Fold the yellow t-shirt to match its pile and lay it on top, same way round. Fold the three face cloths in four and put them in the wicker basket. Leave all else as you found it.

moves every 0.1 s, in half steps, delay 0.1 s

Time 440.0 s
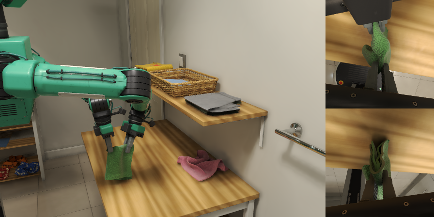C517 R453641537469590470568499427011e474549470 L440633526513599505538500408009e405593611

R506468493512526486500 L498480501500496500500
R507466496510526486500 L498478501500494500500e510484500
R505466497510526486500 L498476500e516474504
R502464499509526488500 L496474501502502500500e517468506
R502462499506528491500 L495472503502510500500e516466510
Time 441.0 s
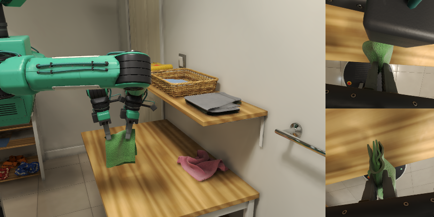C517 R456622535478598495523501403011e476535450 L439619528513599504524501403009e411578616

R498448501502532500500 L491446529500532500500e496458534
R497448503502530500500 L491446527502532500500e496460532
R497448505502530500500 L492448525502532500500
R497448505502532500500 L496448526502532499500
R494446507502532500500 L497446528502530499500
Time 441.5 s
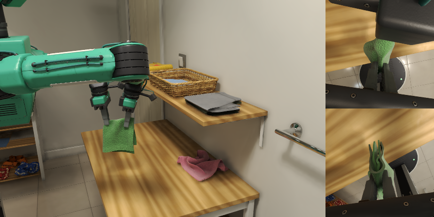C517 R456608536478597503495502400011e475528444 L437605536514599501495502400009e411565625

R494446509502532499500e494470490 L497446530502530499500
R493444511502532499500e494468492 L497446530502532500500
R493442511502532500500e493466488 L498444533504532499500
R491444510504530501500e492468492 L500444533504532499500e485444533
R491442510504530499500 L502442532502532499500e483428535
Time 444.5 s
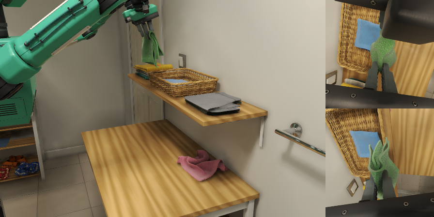C517 R486521574523592533413534465010e458483464 L479518592537593499413534465009e394510644

R565500529504500491500e506518543 L565500531504500493500e521500481
R566500531504500491500e505518547 L566502533504500493500e522498479
R568498531504500491500e506524551 L568502531504500491500
R571500530504500491500e505528555 L568504531504500491500
R575504529504502491500e504532559 L572506532504500491500
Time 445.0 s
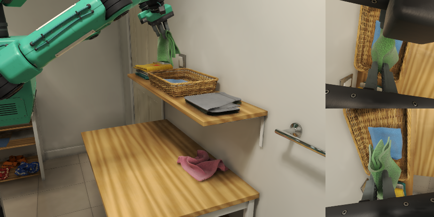C517 R504522583528589535415540466010e460487475 L497518600542591501415540467009e400510638

R571506528504502493500e501534562 L569506530504500493500e536514464
R543502517501500494500 L541504518503500495500
R516498504 L513502505
hold
R493494494 L493494496
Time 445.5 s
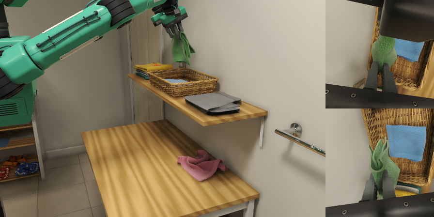C517 R518523589532587536417544467010e460492485 L512520607546589503417545468008e405511632

hold
hold
hold
hold
hold
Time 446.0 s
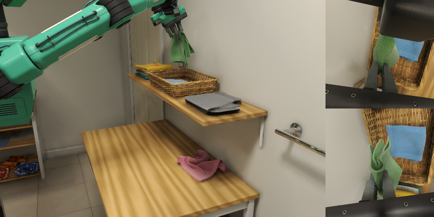C517 R518523589533587537417545467010e460493485 L511520607546588503417545468008e405511632

hold
hold
hold
hold
hold
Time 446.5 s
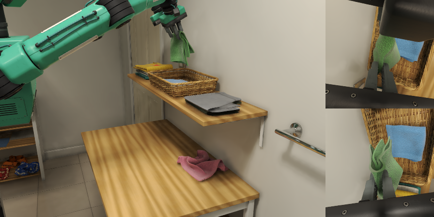C517 R518523589533587537417545467010e460492485 L511520606547588503417545468008e405511632

hold
hold
hold
hold
hold
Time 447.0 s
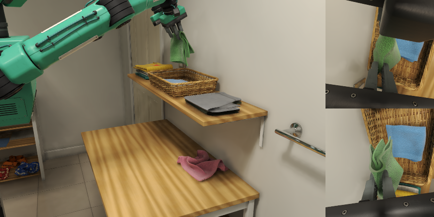C517 R518523589533587537417545467010e460492485 L511520606546588503417545468008e405511632

hold
hold
hold
hold
hold
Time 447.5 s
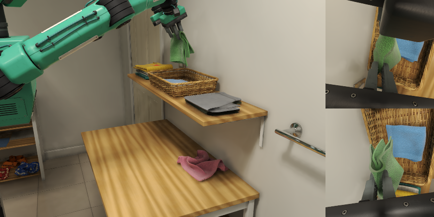C517 R518523589533587537417545467010e460492485 L511520607546588503417545468008e405511632

hold
hold
hold
hold
hold
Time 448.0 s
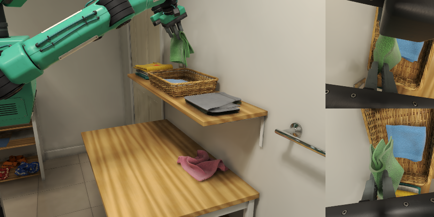C517 R518523589533587537417545467010e460492485 L511520607546588503417545468008e405511632

R514502503503500497500 L514504503501500496500
R529508509503500495500 L529510509501500494500
R534516511503500495500 L534516513503500495500
R533518508501502494500 L530520512503500495500
R525518506502502492500 L525520508503500495500
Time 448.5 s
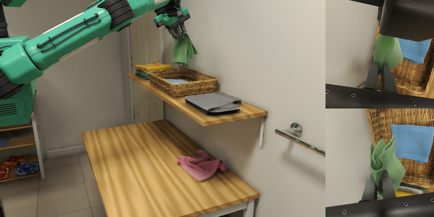C517 R523525591534586538418547468010e460496488 L516522608549587504418547468008e407513630

R519518505504500493500 L519520507503500495500
R518524502503500495500 L516524504503500495500
R518528502 L516530502501500494500
R516532502501500496500 L516534504
R516534504501500494500e503520511 L515534506503500497500
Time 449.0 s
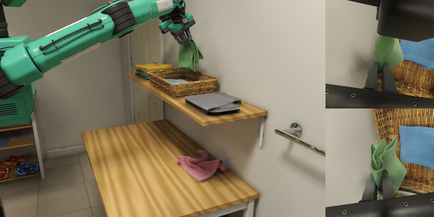C517 R529532593538584539420551469010e462501491 L522529610552585505420551469008e409517629

R517530504 L517532506503500497500
R519526505503500497500 L519528507501500496500
R523526508 L523526508501500496500
R525526508501500496500 L524526510503500497500
R517526504 L517528506
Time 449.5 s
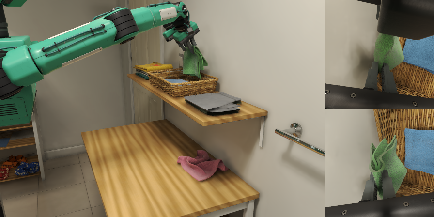C517 R535540595540583540421553469010e462506495 L528538612554584505421553469008e411522628

R504526499 L506528501
R491528494502500500500 L491528496500498500500
R482530489500500502500 L482528491500500502500e493514511
R474526487499500504500 L474526489499500504500
R470522486e509498482 L470522488499500504500
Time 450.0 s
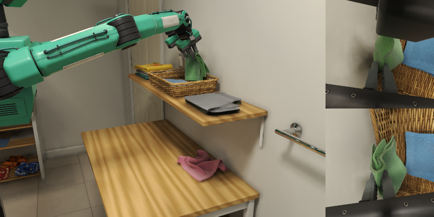C517 R537549596540583540421553469010e464510495 L529546613554584506421553469008e411526629

R465516483499500504500 L465518485499500504500
R463512483 L465512485499500504500
R474506487500500502500 L474506489
R489500493
hold
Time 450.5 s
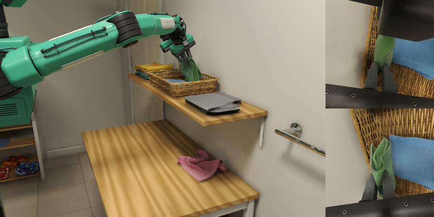C517 R529553593538584539420550468010e466508487 L522550610551586505419550469008e407528635

hold
L499498498
hold
hold
hold
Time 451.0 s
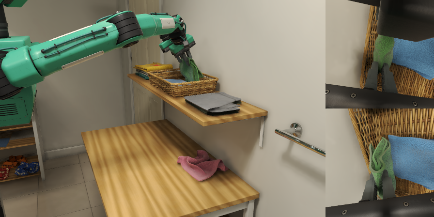C517 R529554593537584539419550468010e466508487 L522551610551586505419550468008e408528635

hold
hold
R485506492500500502500 L487506495500500500500
R474512487 L474512489500500502500
R470514486500500502500 L468516486499500504500
R470514486499500504500 L470514488499500504500
